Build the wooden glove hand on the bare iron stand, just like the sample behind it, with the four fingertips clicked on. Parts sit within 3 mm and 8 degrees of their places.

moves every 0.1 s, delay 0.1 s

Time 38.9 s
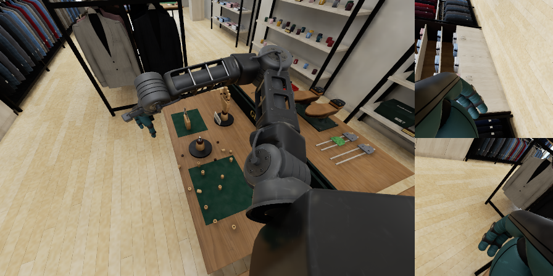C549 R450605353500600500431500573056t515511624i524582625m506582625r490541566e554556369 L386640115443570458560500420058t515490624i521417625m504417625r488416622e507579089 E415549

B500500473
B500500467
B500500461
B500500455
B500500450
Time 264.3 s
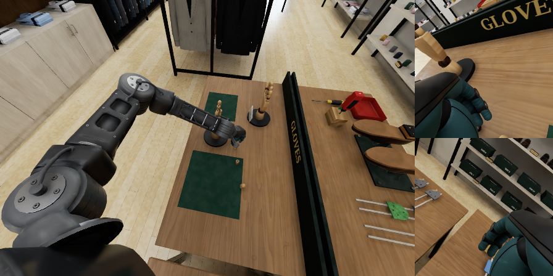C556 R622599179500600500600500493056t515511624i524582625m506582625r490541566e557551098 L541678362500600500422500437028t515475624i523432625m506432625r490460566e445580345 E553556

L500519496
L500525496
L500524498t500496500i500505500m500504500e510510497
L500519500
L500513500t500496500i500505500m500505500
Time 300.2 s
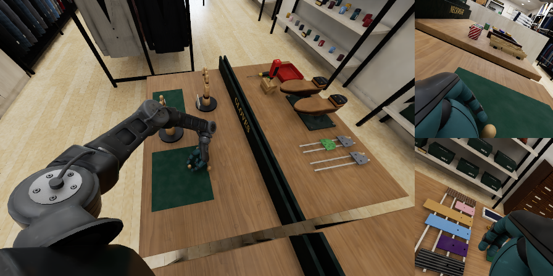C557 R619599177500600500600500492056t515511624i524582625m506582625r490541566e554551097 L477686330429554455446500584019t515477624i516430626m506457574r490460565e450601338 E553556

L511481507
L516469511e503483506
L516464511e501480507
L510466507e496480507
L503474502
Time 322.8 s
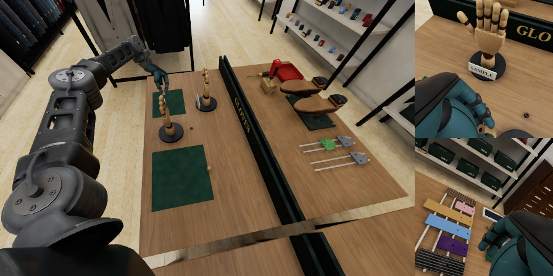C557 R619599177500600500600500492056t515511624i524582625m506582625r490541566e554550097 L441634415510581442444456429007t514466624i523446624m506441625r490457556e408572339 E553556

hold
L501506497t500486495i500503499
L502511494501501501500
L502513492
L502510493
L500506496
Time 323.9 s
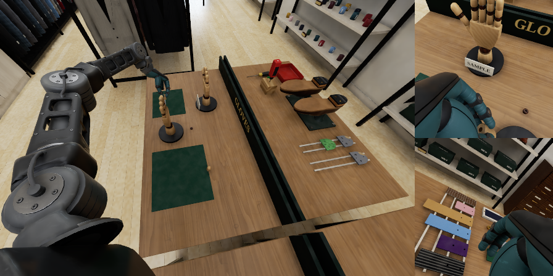C557 R619599177500600500600500492056t515511624i524582625m506582625r490541566e554550097 L442639411509582443444457429007t515465623i524447624m505441625r490457556e404573337 E553556

L502522483501501501500
L502517487501502501500t500490497i499501500m500509496
L504510493501504500500t500497499m500503499
L505506496500505500500t500501500i500499500m500499500
L503503498500504500500t500503500i501497500m500497500
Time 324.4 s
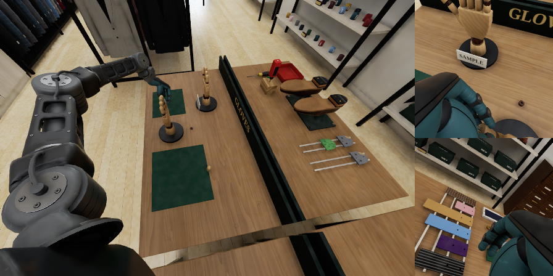C557 R620599177500600500600500492056t515511624i524582625m506582625r490541566e554550097 L443647405505583444442457431007t515466624i524446625m505441625r490457556e399573335 E553556

Lt500505500i501495500m500495500
Lt500508500i500488500m501493499r500502504
Lt500505501m501495500r500503506
Lt500502501i499493501m501498500r500503507
L501498501r500501506
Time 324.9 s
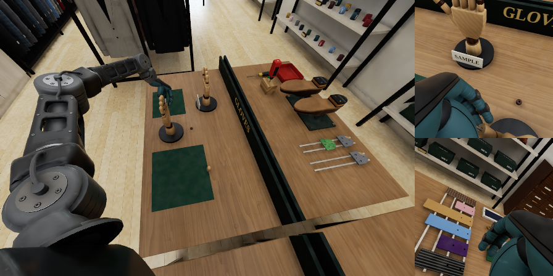C557 R619599177500600500600500492056t515511624i524582625m506582625r490541566e554550097 L444648405504583444440457433024t515473624i524436625m506433625r490459559e399573335 E553556

L500490507
L500481515500499500500t500497500i500501500r500500503
L505474526502495501500t500498500m500502500
L513473531505491503500
L525483529508487505500m500501500
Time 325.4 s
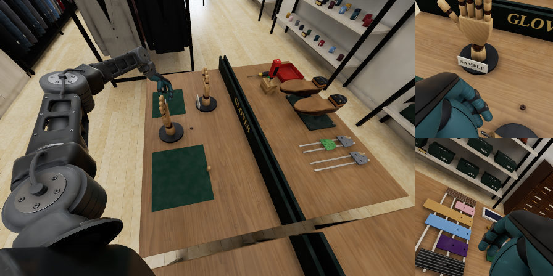C557 R619599177500600500600500492056t515511624i524582625m506582625r490541566e554550097 L444642410505583445442457431023t515472625i524434626m506434625r490460566e404573337 E553556

L533498522509484506500
L535510511509483506500
L534516501510483506500
L529520492510482506500
L526522485510482506500
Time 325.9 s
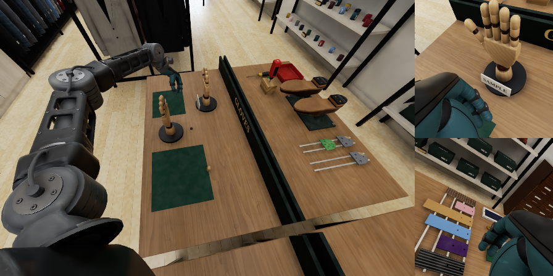C557 R620599177500600500600500492056t515511624i524582625m506582625r490541566e554550097 L460641420509591460467465412022t515471625i524434626m506435625r490460566e407572339 E553556

L521523480510482506500
L518523477510483506500
L514523474509482506500
L512524472509482506500
L510525470510482506500
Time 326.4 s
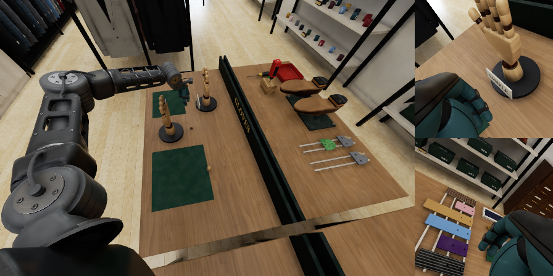C557 R619599177500600500600500492056t515511624i524582625m506582625r490541566e554550097 L470653410508597479499479402022t515472625i524434626m506435625r490460566e402573337 E553556

L508527469510483505500e507502504
Re501504499 L505530470509484505500e512502506
L503531474508485504500
L502529482506488504500
L501523490504492503500
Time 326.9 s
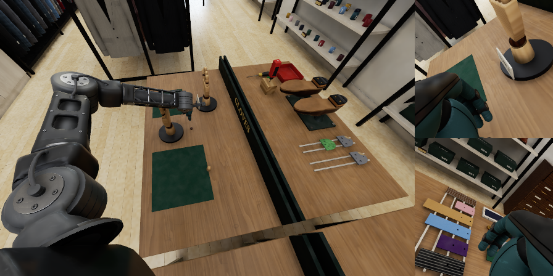C557 R619600177500600500600500492056t515511624i524582625m506582625r490541566e554551097 L473667396502600497528496404022t515472625i524434626m506435625r490460566e407575339 E553556

L500517497
L499512499
hold
L500502500
hold
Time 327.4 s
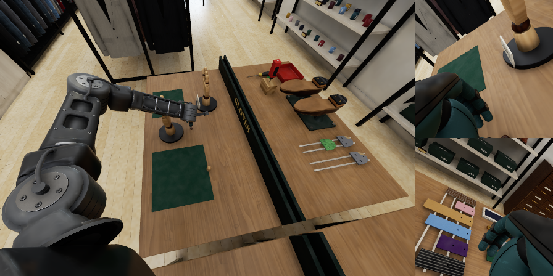C557 R619599177500600500600500492056t515511624i524582625m506582625r490541566e554551097 L473675393500600501534501406022t515472625i524434626m506435625r490460566e412577340 E553556

hold
L502510500500499500500
L503519500
L505525500
L504524500
L502520500e513505503
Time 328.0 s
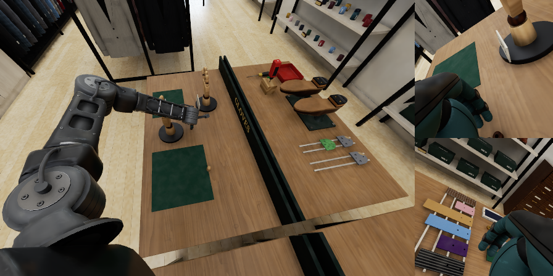C557 R620599177500600500600500492056t515511624i524582625m506582625r490541566e554551097 L474682393500600501535501406022t515472625i524434626m506435625r490460566e416580341 E553556

L500514500
L501506501501500500500
hold
hold
hold
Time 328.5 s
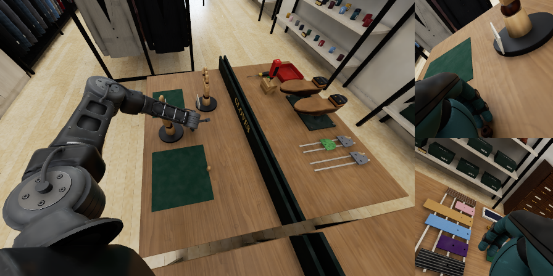C557 R619599177500600500600500492056t515511624i524582625m506582625r490541566e554551097 L475687394500600501535501406022t515471625i524434626m506435625r490460566e420581342 E553556

Lt500495500i500506500m500505500
hold
L499500499t501494500i500506500m500505500
Lt501494500i500506500m500505500
Lt500494500i500506500m500505500
Lt500499500i500506500m500500499
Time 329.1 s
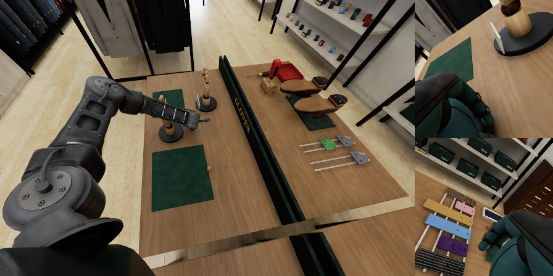C557 R619599177500600500600500492056t515511624i524582625m506582625r490541566e554551097 L475687393500600501535501406010t515466625i524442626m506441626r490460566e419581342 E553556

L500501500t500494498i499502499m500502499r500500499
Lt501488496i499503498m500505498r500500497
Lt501484494i499505497m500508497
Lm500509496r500500497
Li499505498m499510495r500500497
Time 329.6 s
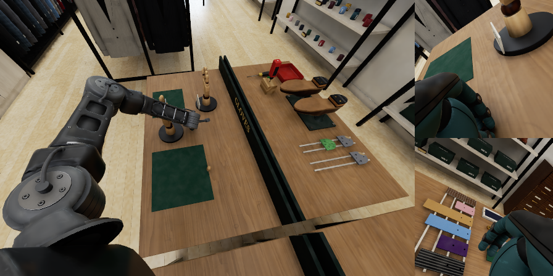C557 R619599177500600500600500492056t515511624i524582625m506582625r490541566e554551097 L475687393500600501535501406005t516463624i523447624m506440626r490460564e419581342 E553556

Lm499511495r500500497
Li499503499r500500497
hold
Lr500499497
hold
hold
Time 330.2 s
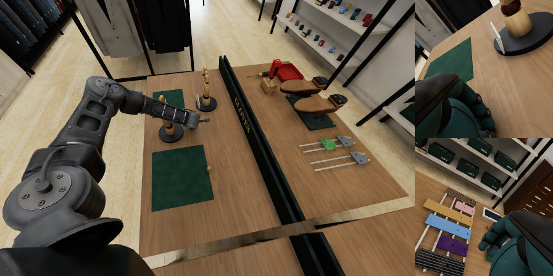C557 R619599177500600500600500492056t515511624i524582625m506582625r490541566e554551097 L475687393500600501535501406004t516463624i523447624m506440626r490460559e420581342 E553556

Lt499488496r500499498
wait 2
Lt499494498i500501500m500505498
Lt500499500i500499500m500501500r500501501
Lt500502500i500498500m500498500
Lt500504500i500496500m500496500r500500501
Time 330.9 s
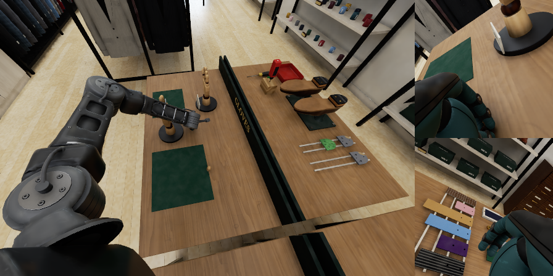C557 R619599177500600500600500492056t515511624i524582625m506582625r490541566e554551097 L475687393500600501535501406006t516464624i524447625m506440626r490458556e420581342 E553556

Lt500507499i501490500m500493499r500500503
Lt500507500i500490501r500501505
Lt499504500m500498500r500501506
Lr500501505
Lr500500504
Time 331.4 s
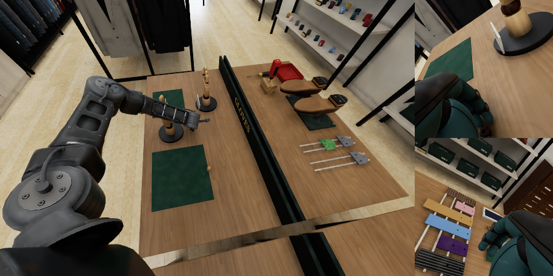C557 R619599177500600500600500492056t515511624i524582625m506582625r490541566e554551097 L475687393500600501535501406022t516471624i524436625m506433625r490460562e420581342 E553556

Lm501501500
hold
Lr500500501
hold
L500494500
L500483500500499500500
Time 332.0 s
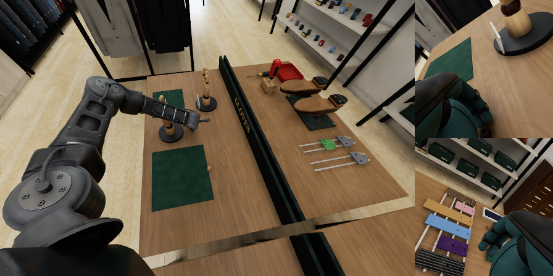C557 R620599177500600500600500492056t515511624i524582625m506582625r490541566e554551097 L475687393500600501535501406022t515472624i523435625m507434625r490460566e419581342 E553556

L499472500500496500500
L498464500500490500500
L498471499500488500500
L498488498500489500500
L498502498499493500500
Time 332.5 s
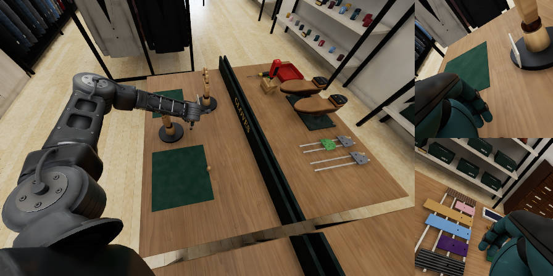C557 R620599177500600501600500492056t515511624i524582625m506582625r490541566e554551097 L474674393500600502547502412022t515472624i523435625m507434625r490460566e415578341 E553556

hold
L500501501500499500500
hold
hold
L500511500
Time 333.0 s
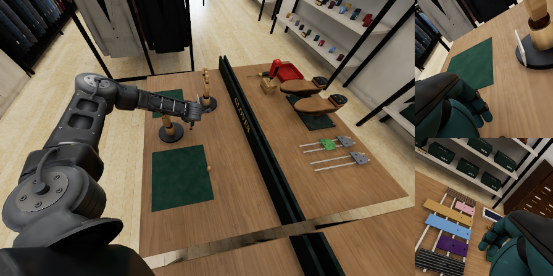C557 R620599177500600500600500492056t515511624i524582625m506582625r490541566e554551097 L474675393500600501551501414022t515472624i523435625m507434625r490460566e416578342 E553556

L501521500
L501526500e515507503
L501525501e516506503
L500520501
L500514500
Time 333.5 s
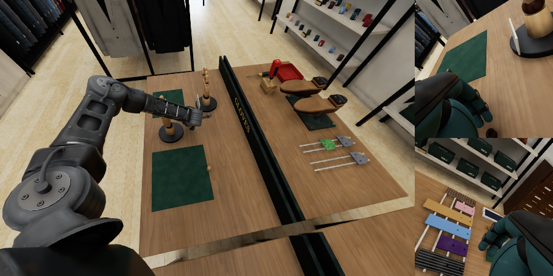C557 R619599177500600500600500492056t515511624i524582625m506582625r490541566e554551097 L474686393499600501551501414022t515472624i523435625m507434625r490460566e421581343 E553556

L500506500
hold
hold
Lt501496500i500505500m500505500
L499501500
Li500505500m500506500
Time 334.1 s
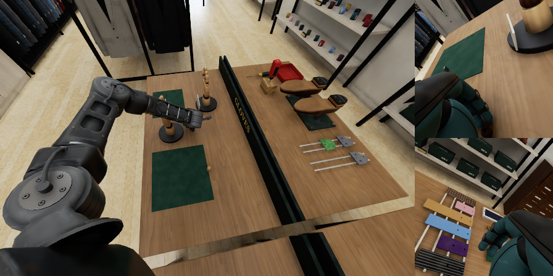C557 R619599177500600500600500492056t515511624i524582625m506582625r490541566e554551097 L474688393500600501551501414021t514472624i524436626m507435625r490460566e423582343 E553556

Lt500496500i500505500m500506500
L498501500t500496500i500505500m500506500
Lt500495500i500506500m500506500
Lt501500500i500506500m499500500
Lt500496499i500501499m499502499
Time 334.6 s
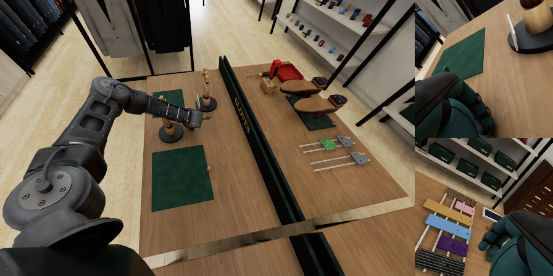C557 R620599177500600500600500492056t515511624i524582625m506582625r490541566e554551097 L474688393500600501551501414010t515469625i524444626m507444626r490460566e423582343 E553556

Lt501490497i499502498m499505497r500500499
Lt501485496i499504498m500508497r500500497
Lt501484495i499504498m500508496
Li499504498m500509496r500500497
Lm499509496r500500497
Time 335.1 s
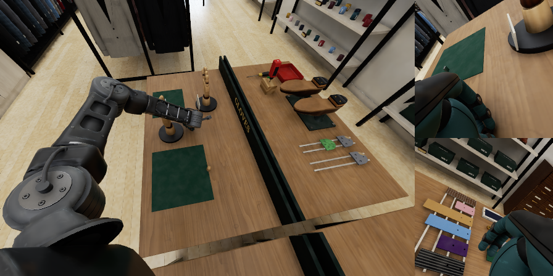C557 R619599177500600500600500492056t515511624i524582625m506582625r490541566e554551097 L474688393500600501551501414006t516467624i523448625m507444626r490460564e423582343 E553556

Lt499486495i499503499m499508496
Lr500500497
hold
Lr500499497
hold
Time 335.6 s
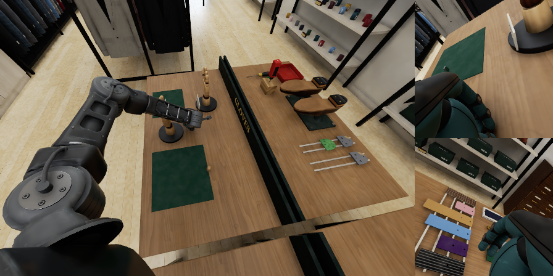C557 R620599177500600500600500492056t515511624i524582625m506582625r490541566e554551097 L474688393500600501551501414006t516466624i523447624m506444625r490460559e423582343 E553556

hold
Lt499493498i500502499m500504498
Lt500501500i500501500m500501500r500501501
Lt500502500i500498500m500498500
Lt500504500i500495500m500496500
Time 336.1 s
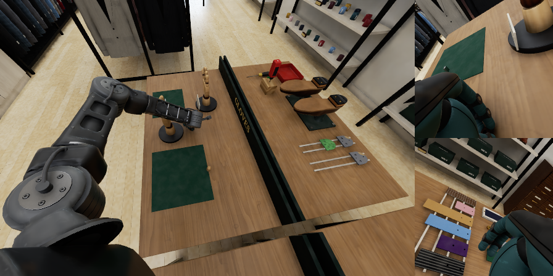C557 R619599177500600500600500492056t515511624i524582625m506582625r490541566e554551097 L474688393500600501551501414007t516467624i524447624m506443625r490459558e423582343 E553556

Lt500505500i501490500m500491500r500500502
Lt499506500i500489501m500491500r500500505
Lt499506501i500493501m500493500r500500505
Lt498505501m500497500r500500505
Lt498504501m500501500
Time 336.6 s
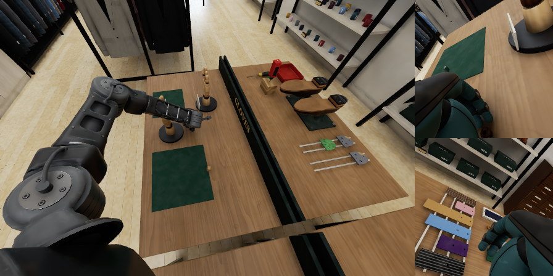C557 R619599177500600500600500492056t515511624i524582625m506582625r490541566e554551097 L474688393500600501551501414023t516472624i524436625m506434625r490460563e423582343 E553556

Lm500502500r500500502
Lt499503500
Lm500501500
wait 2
L500500498
L500499497t499501501
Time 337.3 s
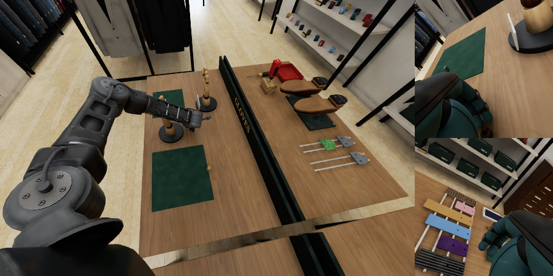C557 R619599177500600500600500492056t515511624i524582625m506582625r490541566e554551097 L474688393500600501551501414025t515475624i524435625m506435625r490460566e423582343 E553556

L499500497
hold
Lt500498500
Lt500492500i500505500m500505500
Lt501492499
Lt501492499i500505500m500505500
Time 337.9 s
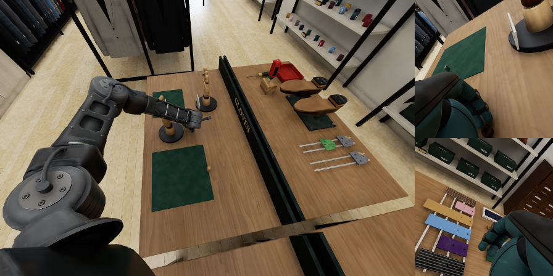C557 R620599177500600500600500492056t515511624i524582625m506582625r490541566e554551097 L474687392500600501551501414024t514475625i524436625m506436625r490460566e422582343 E553556

Lt500493499i500505500m500505500
Lt500495500i500505500m500505500
Lt500501500i500506500m500505500
Lt501497499i500502499m500501499
L500501499t501490497i499503498m500503498r500500498
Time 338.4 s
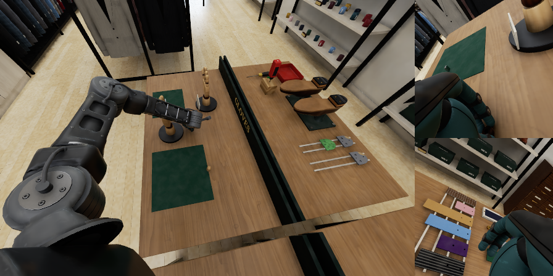C557 R619599177500600500600500492056t515511624i524582625m506582625r490541566e554551097 L474688393500600501551501414010t515468625i524443626m506443626r490460566e422582343 E553556

Lt502483495i498504498m500504497r500500497
Li498505498m500506497
Li499507498m499507497r500500497
Lt501487496i499509497r500500497
Lt500487496
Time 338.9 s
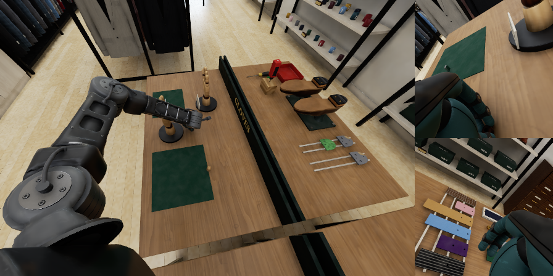C557 R619599177500600500600500492056t515511624i524582625m506582625r490541566e554551097 L474688392500600501551501414007t516465624i524443626m506443625r490460563e422582343 E553556

Lr500500497
hold
Lt499488496i498507497r500499497
hold
hold
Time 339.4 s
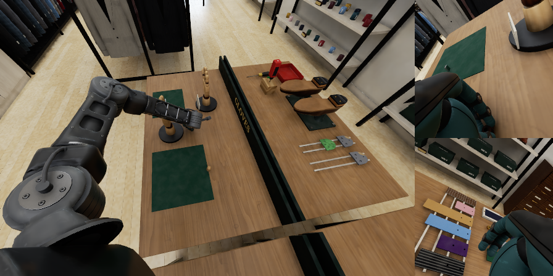C557 R619599177500600500600500492056t515511624i524582625m506582625r490541566e554551097 L474688392500600501551501414006t516465624i524444625m505444625r490460558e422582343 E553556

L500489501499502499500r500499499
L499476501498504499500
L496462504495508497500
L493454507493512495500t499488496r500499499
L490452511491515494500
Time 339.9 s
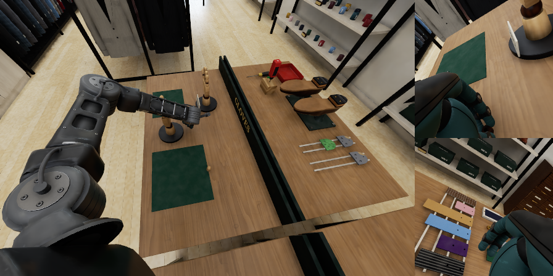C557 R620599177500600500600500492056t515511624i524582625m506582625r490541566e554551097 L473679393501600498546497411006t516465624i524444625m505444625r490458556e416579341 E553556

L488454513491517494500
L486458515490518493500
L484461516490518493500
L483464518490517493500
L483466519490517494500
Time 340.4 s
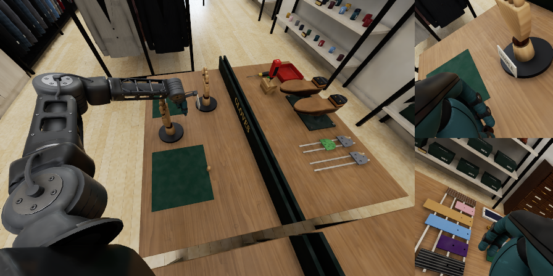C557 R619599177500600501600500492056t515511624i524582625m506582625r490541566e554551097 L467657399510597480518478404006t516465624i524444625m505443625r490457556e398573334 E553556

L481468521490517494500
L479469522491518494500
L476471522491518493500
L476472523490517493500
L474473525490517494500
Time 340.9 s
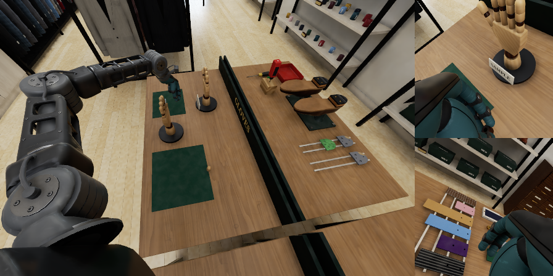C557 R619599177500600501600500492056t515511624i524582625m506582625r490541566e554551097 L457640409511591460486462409006t516465624i524444625m505443625r490457556e396571333 E553556

L472476524491516494500t498488496
L472488515493514494500
L475504504494512496500
L483512496496508498500
L493513493498504499500
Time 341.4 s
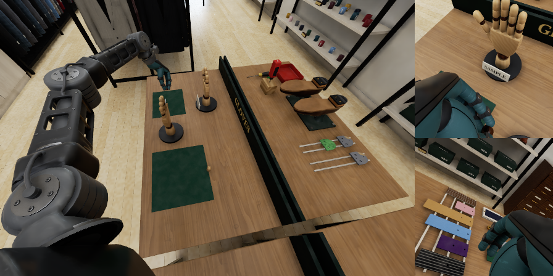C556 R619599177500600500600500492056t515511624i524582625m506582625r490541566e554551097 L444632417508583445459452422006t512464624i524444625m505443625r490457556e408571339 E553556

L498510493t503488496
L500509493500501500500
L501506496
hold
hold
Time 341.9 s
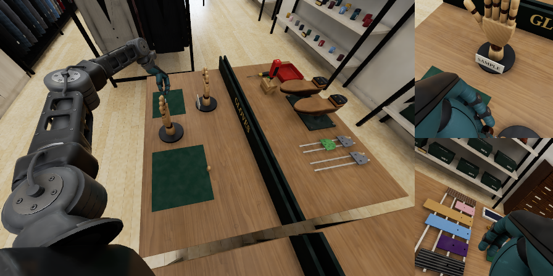C557 R620599177500600500600500492056t515511624i524582625m506582625r490541566e554551097 L442637414506582443456451425006t513464624i524444625m505443625r490457556e406572338 E553556

hold
L500505496
L501511492
L501513491
L501510492
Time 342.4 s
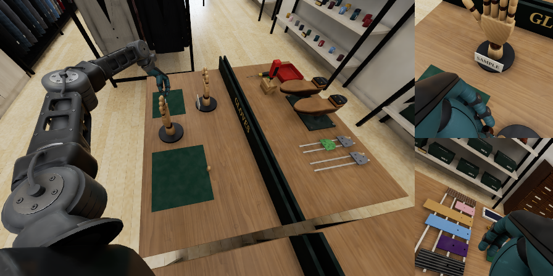C557 R619599177500600500600500492056t515511624i524582625m506582625r490541566e554551097 L442639412506582443456451425006t514464624i524444625m505443625r490457556e404572338 E553556

L500506496
L500502498
Lt503488496
hold
hold
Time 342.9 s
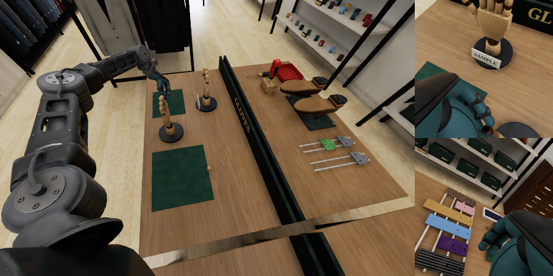C557 R620599177500600500600500492056t515511624i524582625m506582625r490541566e554551097 L443641410506582443456451425006t514464624i524444625m505443625r490457556e402573337 E553556

L500505497
L501509494t501491497i498506498m500505498
L501509493500501500500t500497499i499502499m500502499
L502505495500502500500t500501500i500499500m500499500
L502503498500502500500t500503500i500497500m500496500
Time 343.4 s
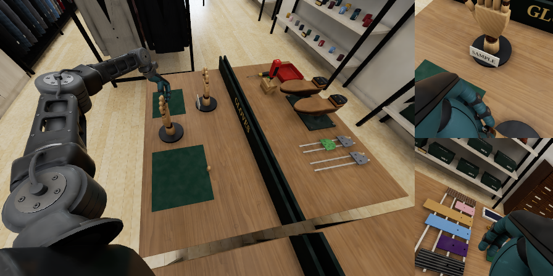C557 R619599177500600500600500492056t515511624i524582625m506582625r490541566e554551097 L443644408506582443455451425006t515465624i524444625m505444625r490457556e400573336 E553556

Lt500504500i500495500m500495500
Lt500509500i500489500m500489500r500502504
Lt500507500i500491500m501492500r500503506
Lt500504500r500502508
L500498502t500503500i500497500m501497500
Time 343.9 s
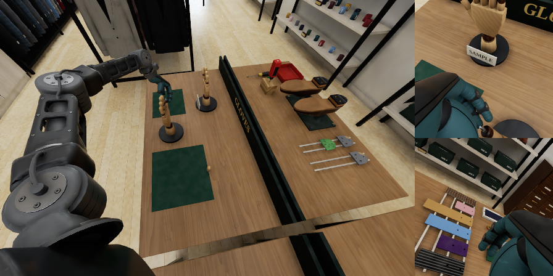C557 R619599177500600500600500492056t515511624i524582625m506582625r490541566e554551097 L443645408505582443454451426025t515473624i524434625m505433625r490459559e400573336 E553556

L502491506i500498500r500500504
L506485509501501500500
L522486501503504499500
L538493489505507498500r500500501
L547499477506510498500
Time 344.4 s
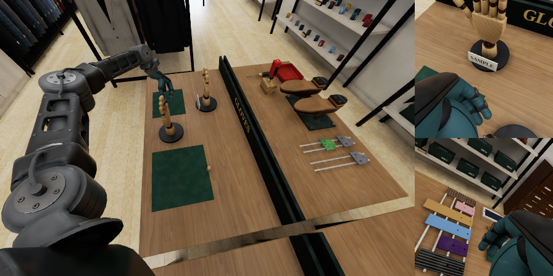C557 R619599177500600501600500492056t515511624i524582625m506582625r490541566e554551097 L447640410504583444452452426031t514476624i524431625m506430625r490460565e402573337 E553556

L547504470507511498500
L545505465508512497500
L543507462508512496500
L540508460508513496500
L538509458509514496500
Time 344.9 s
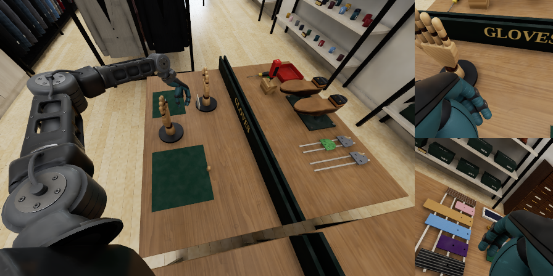C557 R619599177500600500600500492056t515511624i524582625m506582625r490541566e554551097 L470642395498589455436464432031t514476624i524430625m506430625r490460566e397572334 E553556

L535510456510514496500
L532511454510514496500
L529512452509515496500
L527513451509515496500
L525514450509515496500
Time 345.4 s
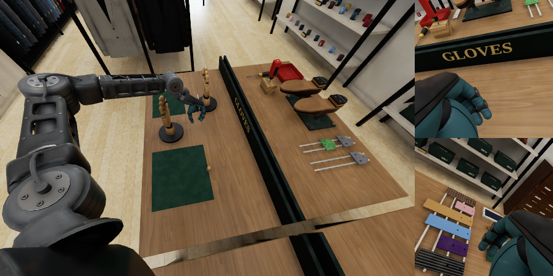C557 R620599177500600500600500492056t515511624i524582625m506582625r490541566e554551097 L487647373495596471419480446031t514476624i524430625m506430625r490460566e394571332 E553556

L522515449509514496500
L519517448509513496500
L516519448509513497500
L513521449508513497500
L510524451507512497500
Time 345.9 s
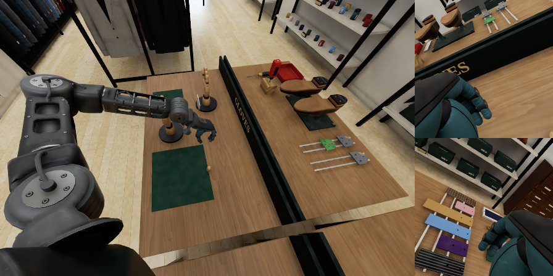C557 R619599177500600500600500492056t515511624i524582625m506582625r490541566e554551097 L498656347496599489407493465031t514476624i524430625m506430625r490460566e394572332 E553556

L506528457506509498500
L504528465505508498500
L502525479504506498500
L501520490e510505506
L500515497501501500500
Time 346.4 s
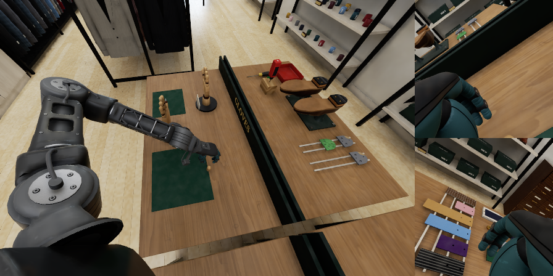C557 R620599177500600500600500492056t515511624i524582625m506582625r490541566e554551097 L501669327500600499402499481031t514476624i524430625m506430625r490460566e399577335 E553556

L501509501
L499506500
hold
hold
hold
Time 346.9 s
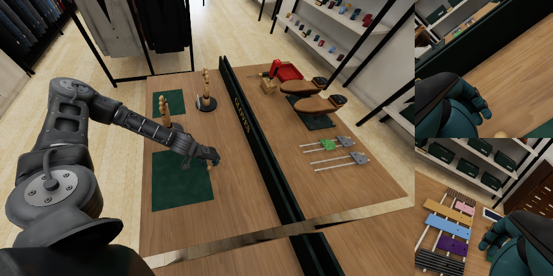C557 R619600177500600500600500492056t515511624i524582625m506582625r490541566e554551097 L501673327500600500402500482031t514476624i524430625m506430625r490460566e401578336 E553556

L502504500500500504500
L503508500499500508500
L506511500498500511500
L505513500498500512500
L502517500498500509500
